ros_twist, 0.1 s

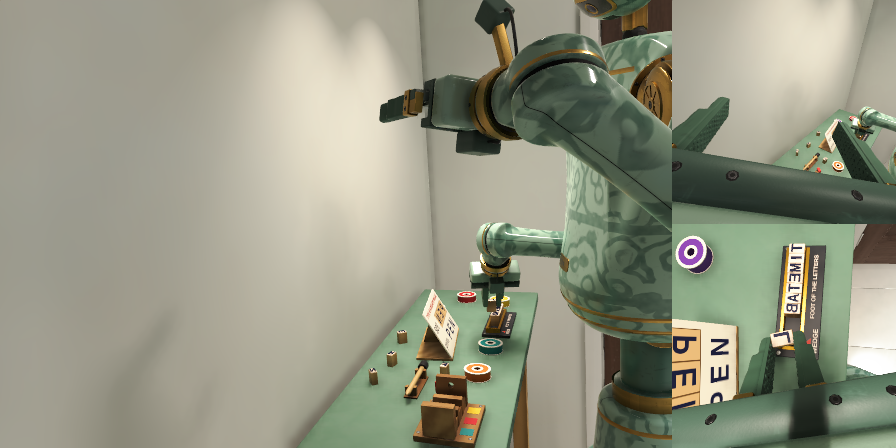R 241 -355 91, 4 -52 -85, -100 -5 -1, 21. L 362 366 549, 48 -88 -7, -87 -45 -20, 110. Base. Camera 371 1058 553, 17 -97 -17, -98 -15 -9

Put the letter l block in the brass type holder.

right_twist: {linear: {x: -0.011, y: -0.039, z: -0.022}, angular: {x: 0.01, y: 0.00, z: -0.71}}
right_gripper: {position: 0.000}
left_twist: {linear: {x: 0.000, y: 0.000, z: 0.000}, angular: {x: 0.00, y: 0.00, z: 0.00}}
left_gripper: {position: 0.110}
cmd_vel: {linear: {x: 0.000, y: 0.000}, angular: {z: 0.00}}
